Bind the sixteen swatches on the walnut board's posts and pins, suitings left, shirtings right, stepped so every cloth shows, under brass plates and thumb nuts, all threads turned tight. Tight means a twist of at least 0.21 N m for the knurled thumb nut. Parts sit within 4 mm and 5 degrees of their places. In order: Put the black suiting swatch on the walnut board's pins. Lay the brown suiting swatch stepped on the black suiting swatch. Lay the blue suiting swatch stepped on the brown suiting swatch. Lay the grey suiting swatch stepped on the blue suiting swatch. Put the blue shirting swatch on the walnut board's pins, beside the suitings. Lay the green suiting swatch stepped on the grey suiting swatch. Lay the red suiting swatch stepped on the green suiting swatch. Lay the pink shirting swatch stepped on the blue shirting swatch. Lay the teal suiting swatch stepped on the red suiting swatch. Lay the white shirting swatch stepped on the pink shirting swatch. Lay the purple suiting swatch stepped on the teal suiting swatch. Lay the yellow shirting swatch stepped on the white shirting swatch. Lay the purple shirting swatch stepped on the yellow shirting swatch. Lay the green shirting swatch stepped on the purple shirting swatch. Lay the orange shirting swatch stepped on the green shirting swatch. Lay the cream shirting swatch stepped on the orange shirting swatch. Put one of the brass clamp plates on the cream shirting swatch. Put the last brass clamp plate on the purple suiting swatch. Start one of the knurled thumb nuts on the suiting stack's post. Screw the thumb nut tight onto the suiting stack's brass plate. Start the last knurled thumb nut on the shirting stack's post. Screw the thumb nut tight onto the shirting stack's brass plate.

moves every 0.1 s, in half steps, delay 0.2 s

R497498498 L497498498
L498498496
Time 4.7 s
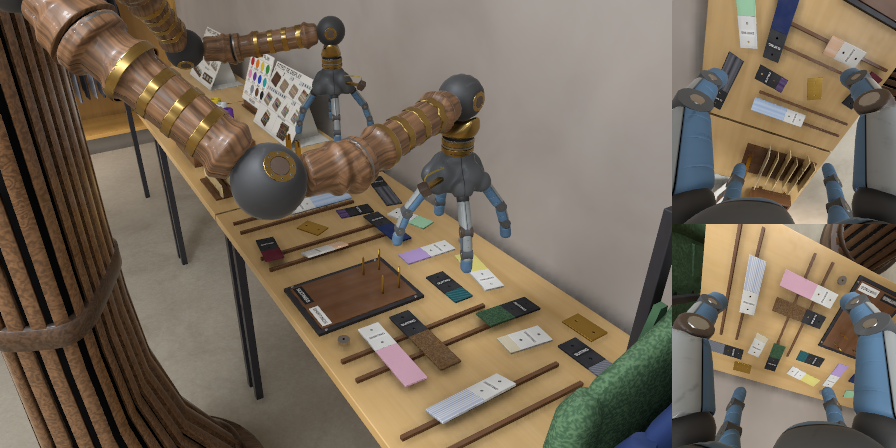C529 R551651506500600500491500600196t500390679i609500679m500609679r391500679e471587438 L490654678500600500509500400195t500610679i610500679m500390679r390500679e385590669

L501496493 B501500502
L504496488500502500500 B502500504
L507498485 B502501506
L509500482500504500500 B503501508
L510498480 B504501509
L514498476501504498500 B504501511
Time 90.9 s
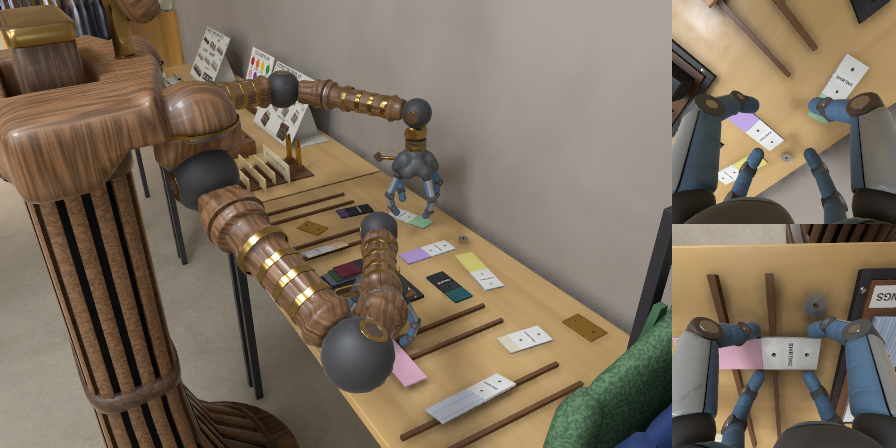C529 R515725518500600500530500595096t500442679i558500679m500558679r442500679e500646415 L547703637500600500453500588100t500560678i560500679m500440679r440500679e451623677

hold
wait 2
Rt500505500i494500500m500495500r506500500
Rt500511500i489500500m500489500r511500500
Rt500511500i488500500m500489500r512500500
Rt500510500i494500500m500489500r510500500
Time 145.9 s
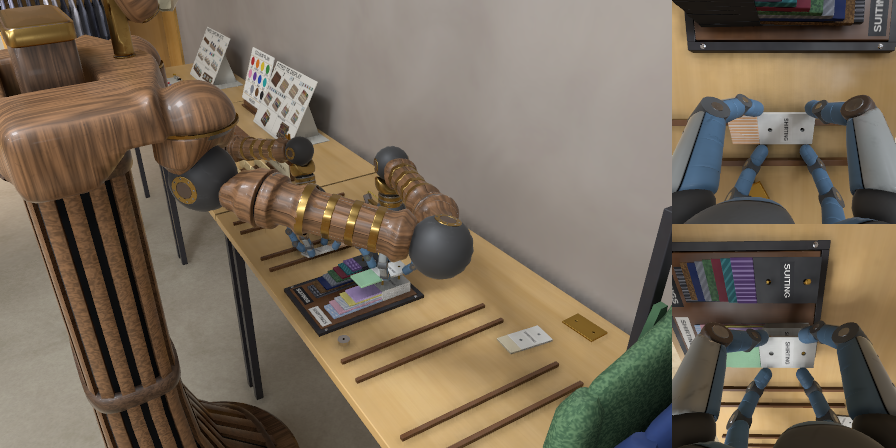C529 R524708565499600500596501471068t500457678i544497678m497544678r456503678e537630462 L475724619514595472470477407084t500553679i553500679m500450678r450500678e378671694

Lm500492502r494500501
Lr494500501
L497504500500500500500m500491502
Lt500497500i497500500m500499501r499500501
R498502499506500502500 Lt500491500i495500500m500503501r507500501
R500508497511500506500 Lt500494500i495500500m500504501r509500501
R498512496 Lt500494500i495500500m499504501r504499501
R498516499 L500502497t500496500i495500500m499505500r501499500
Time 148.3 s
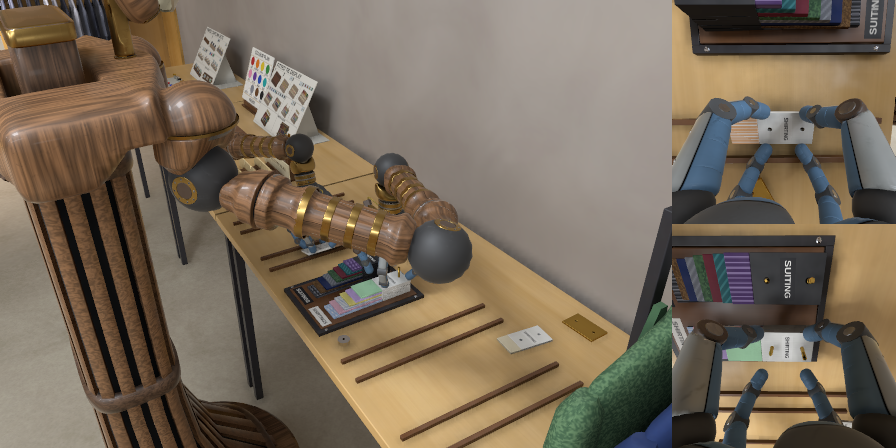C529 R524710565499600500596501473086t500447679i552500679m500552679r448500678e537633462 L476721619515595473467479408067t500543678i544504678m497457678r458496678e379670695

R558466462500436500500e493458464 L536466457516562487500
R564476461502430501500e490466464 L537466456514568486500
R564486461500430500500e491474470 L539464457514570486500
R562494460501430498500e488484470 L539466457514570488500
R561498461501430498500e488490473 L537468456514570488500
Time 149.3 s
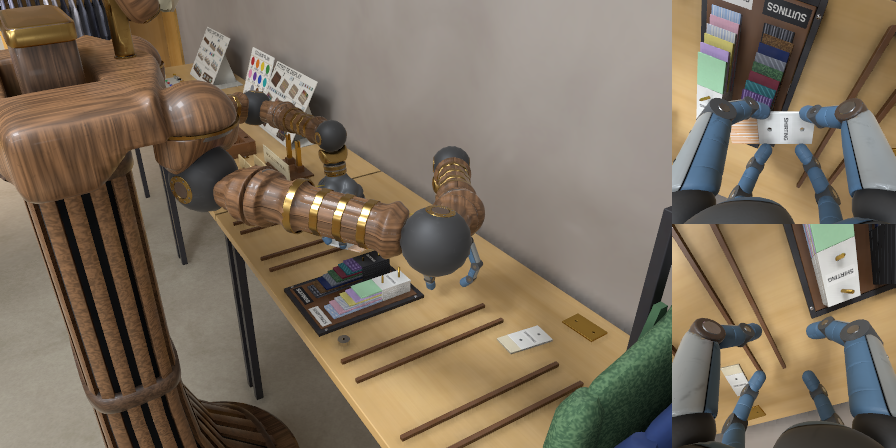C529 R557701545499600500556500583092t500444679i556500679m500556679r444500679e532617445 L496704596508598484400509504067t500543678i544504678m497457678r458496678e426642692

R559512460500430497500e498498496 L536496457511572493500
R561516461500430497500e500504500 L536498457511572493500
R561520464500430497500e502506504 L538498459509572495500
R561522464500430497500 L539498457509572495500
R560524463500430497500 L536498457508572496500
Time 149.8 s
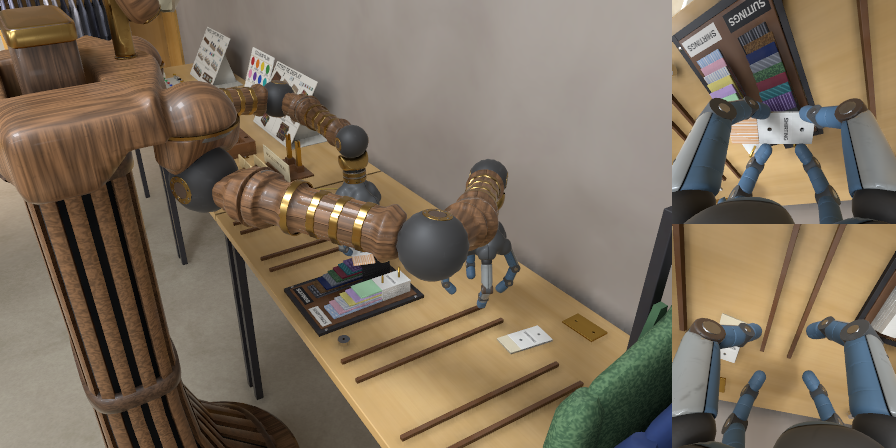C529 R575705534499600500491499600092t500444679i556500679m500556679r444500679e530616442 L507703584505599490427510568067t500543678i544504678m497457678r458496678e446631680

R560524463501430498500 L536498457510570497500
R560524463500430497500e506512512 L536500457508570499500e551478438
R557522466500432497500e508508516 L535500459507570498500e546476442
R549520470500440497500e508512516 L531500464506562499500
R541516474500450497500e508514516 L525502469506552499500
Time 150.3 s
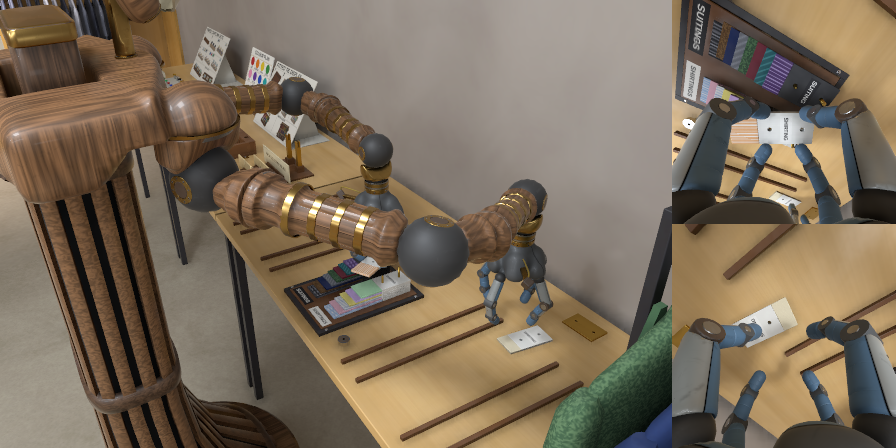C529 R593712523499600500430499572092t500444679i556500679m500556679r444500679e530619442 L518704572501600496488504599067t500543678i544504678m497457678r458496678e461625664

R530512481500462497500e508512516 L519500476503540500500
R520508488500474497500e504508511 L511498486501526498500
R508500496500488497500 L503498492501512498500
R500496500
hold
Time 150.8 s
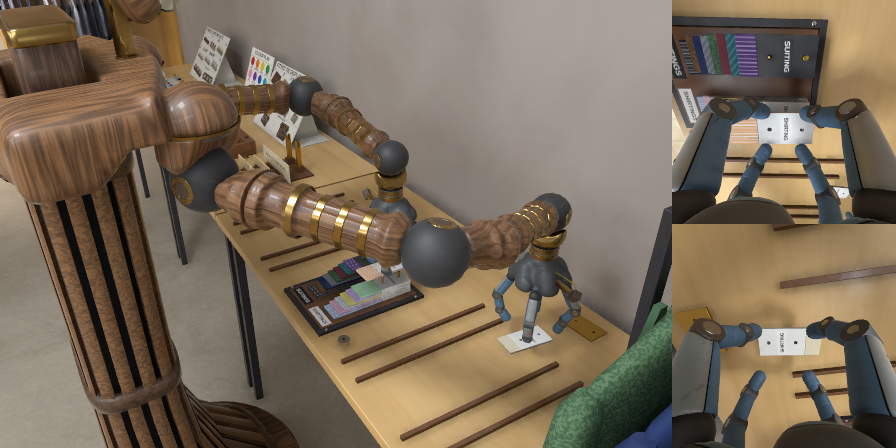C529 R603717518499600500408499540092t500444679i556500679m500556679r444500679e531621445 L524704565500600500528500596067t500543678i544504678m497457678r458496678e468622653

hold
hold
R497512500 L497502500
R496528502 L497506500503500500500
R496534502 L497508500
R496532502 L497508500
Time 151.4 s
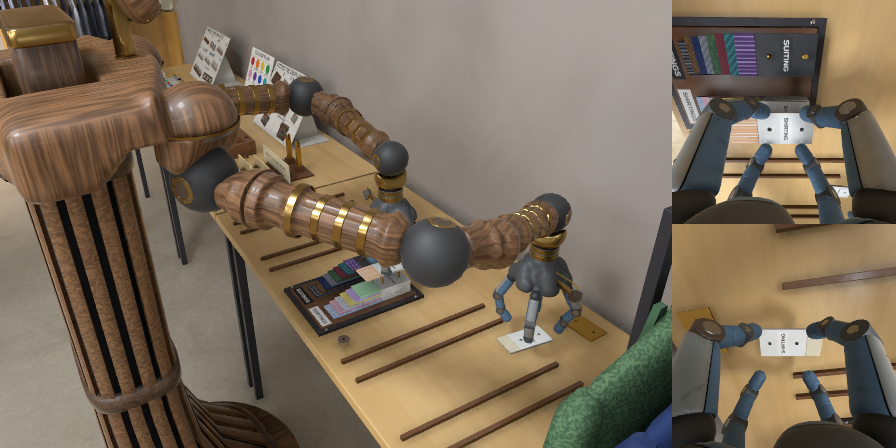C529 R603718518500600500408500540092t500444679i556500679m500556679r444500679e531622445 L524704565500600500528500596067t500543678i544504678m497457678r458496678e469622653

R496526502 L497508500
R497518500 L497506500
R497508500 L497506500
L496508499
L497504500
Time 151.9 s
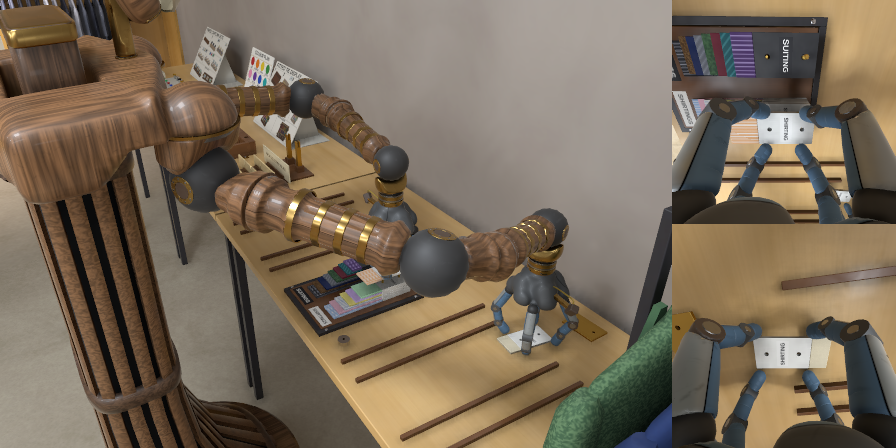C529 R603726518500600500408500540092t500444679i556500679m500556679r444500679e531628446 L525707565500600501528499596067t500543678i544504678m497457678r458496678e469623652

hold
hold
hold
Rr499500501
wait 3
Rt500503500i497500500m500497500r503500500 L498502499506502502500
Rt500508500i492500500m500492500r508500500 L500506497509502505500
Rt500512500i488500500m500488500r512500500 L498512496508500503500
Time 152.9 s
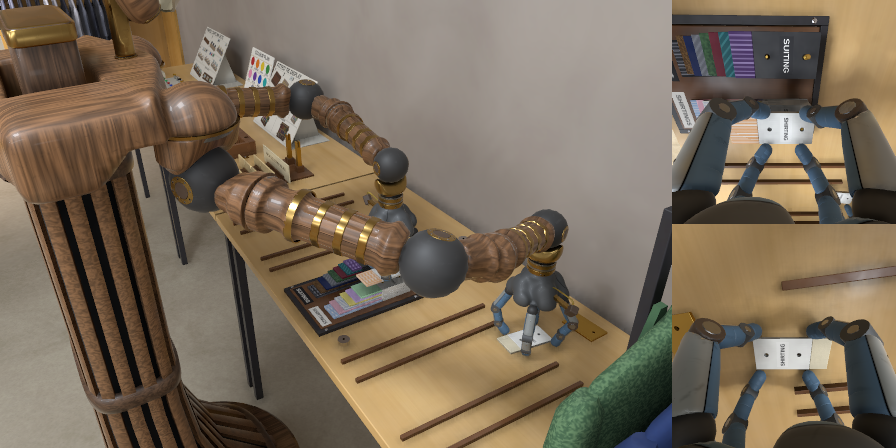C529 R603726518500600500408500540092t500444679i556500679m500556679r445500679e531628446 L524708565500600501528499596067t500543678i544504678m497457678r458496678e469624652

Rt500501500i498500500m500498500r502500500 L497516498
Rt500503498i495500498m500495498r506500498 L497518500497500498500
Rt500503498i495500498m500495498r507499498 L496516502492500497500
Rt500506498i493500498m500493498r508499498 L496514502492500497500
Rt500505499i494501499 L496512502494500495500
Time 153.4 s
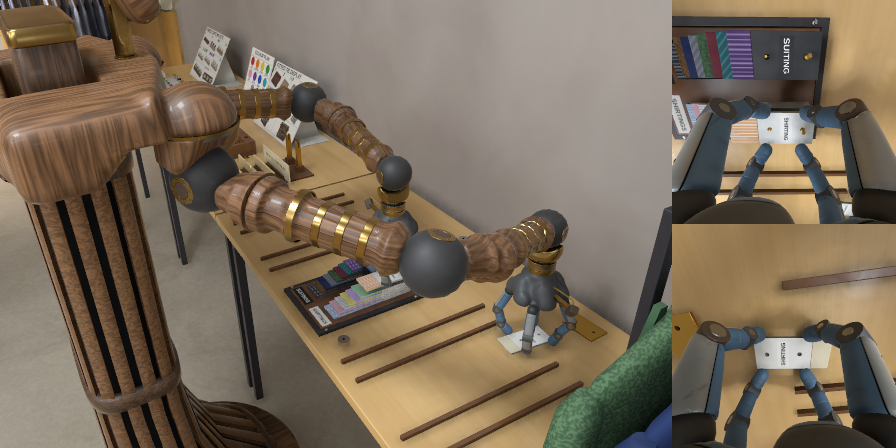C529 R603726518500600500408500540078t500451679i549500679m500549679r451500679e531628446 L524712565498600506528495596067t500544678i544504678m497457678r458496678e471625648

Ri494501499
Rt500504499i493501498m501494498r507499498
Rt500504499i492501498m501493498r508499498
hold
Rr508499498
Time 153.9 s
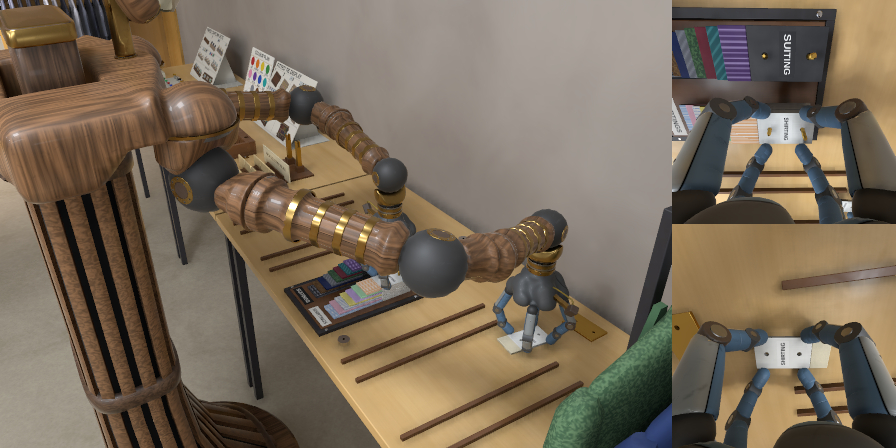C529 R603726518500600500408500540070t500456677i546498678m499545677r454501678e531628446 L524714565501600502528498596067t500544678i544504678m497457678r458496678e469628651

hold
R496500499 L497500500500500500500i493496498m503507498r508504498
R496490499 Lt500499499i497496499m503502499r503504499
R494478501e503486502 L499496502t500506500i506496500m503494500r494504500
R481464511 L497484500t500511501i511496501m503488501r487504501
R463456521500498500500 L495466503t500512501i512496501m503487501r486503501e503482500
R443450534 L486454517500506500500t500507501r491501501e495472516
R425450543500496500500 L476452534500512500500m500496500e485474532
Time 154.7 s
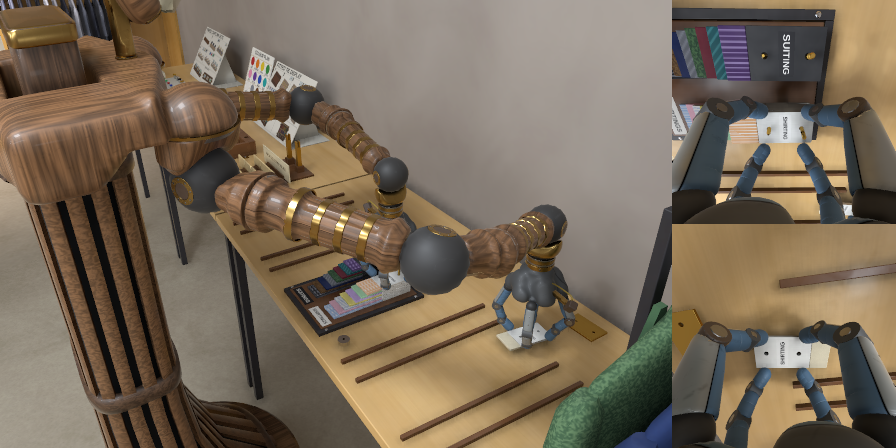C529 R601723519500600500409500540069t500456677i545497678m498544677r455502678e531625445 L525713565500600502528498596077t500549678i548501678m500452678r453500678e469627651

R415450550 L460462563499520502500i501500500r499500500e468482556
R408450555500496503500 L447478586499530502500e450482580
R406456558500494503500 L440492595499534502500e439492584
R403462558 L438500599499534502500e432494584
R400472559499496502500 L438506599500534503500e427496580
